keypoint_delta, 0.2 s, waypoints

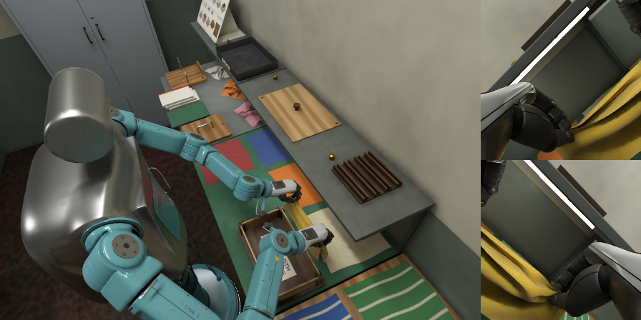R 153 868 418, 31 94 12, 88 -34 34, 0, tips 10 39 123, 17 51 124, 5 56 125. L 88 867 587, 31 94 12, -88 34 -34, 0, tips 16 -40 124, 21 -55 124, 4 -52 121. Base. Camera 1064, -9 73 68, 99 12 0

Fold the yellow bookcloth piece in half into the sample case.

R510528504494501497494502497t509525489i502485493m500490495 L510527504494501497495502497t501480491i499510496m501506497 B500500500
